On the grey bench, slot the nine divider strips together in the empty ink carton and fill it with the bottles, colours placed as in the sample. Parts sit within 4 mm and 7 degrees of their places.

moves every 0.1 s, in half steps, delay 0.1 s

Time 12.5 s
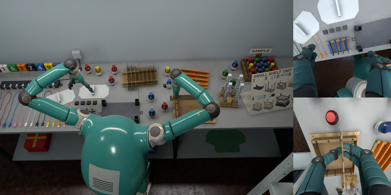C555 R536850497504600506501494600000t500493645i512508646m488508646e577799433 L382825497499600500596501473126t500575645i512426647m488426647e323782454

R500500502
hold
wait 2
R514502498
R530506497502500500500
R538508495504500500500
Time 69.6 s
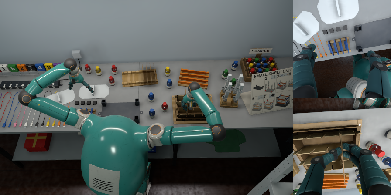C555 R553858477491599507400491503000t500492645i512507646m488507646e580803401 L382825497499600500596501473126t500575645i512426647m488426647e323782454

R500510496
R500506496
R500508498500500502500
R500512500498500502500
R500516502494500500500
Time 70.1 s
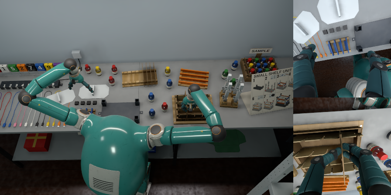C555 R553861476491599507400490502000t500492645i512507646m488507646e580803400 L382825497499600500596501473126t500575645i512426647m488426647e323782454

R500520504494500500500
R500524504496500500500
R500524502496500500500
R500524500
R500522502
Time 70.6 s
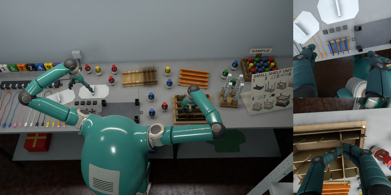C555 R553867477491600502400491503000t500492645i512507646m488507646e580804404 L382825497499600500596501473126t500575645i512426647m488426647e323782454

R500516500
R500512500
R500506500
hold
hold
hold
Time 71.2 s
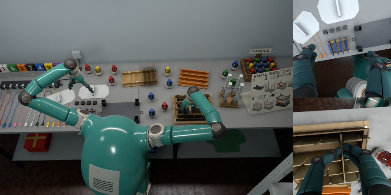C555 R553870477491600502400491503000t500491645i512507646m488507646e581804405 L382825497499600500596501473126t500575645i512426647m488426647e323782454

hold
Rt500506497i500495498m500495498
Rt500501500i500499500m500499500
Rt500498500i500502500m500502500
Rt500497500i500503500m500503500
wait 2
Ri500502500m500501500
Rt500499500i500502500m500502500
R500488502i500502500
R498466502
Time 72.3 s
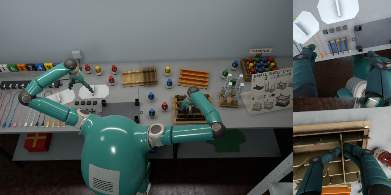C555 R553870477491600502400491503005t500488645i512510646m488511646e581804405 L382825497499600500596501473126t500575645i512426647m488426647e323782454

R488448518
R473440543t500499500i500501500
R458452567500498498500
R448472583498496498500e495498606
R444488591e485494614
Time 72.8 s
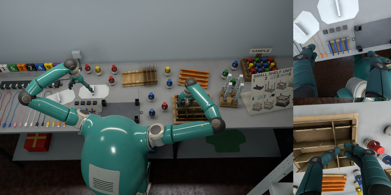C555 R547858485491600503400491502008t500487645i512512646m488512646e581804415 L382825497499600500596501473126t500575645i512426647m488426647e323782454

R442496592500498498500
R442502590500496498500
R442502590
R440500590502496498500
R440500592502496498500
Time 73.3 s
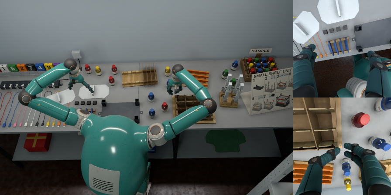C555 R531856510492600501400492499008t500487645i512512646m488512646e573804446 L382825497499600500596501473126t500575645i512426647m488426647e323782454

R442500592500496500500e438500590
R444500591500496498500
R442500590
R440504590502498498500
R444506587502496500500
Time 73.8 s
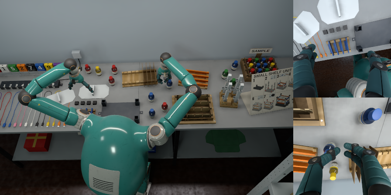C555 R515856536493600500400493496008t500487645i512512646m488512646e555806472 L382825497499600500596501473126t500575645i512426647m488426647e323782454

R450514579
R462520561502498498500
R477524537
R492520516
R500510504
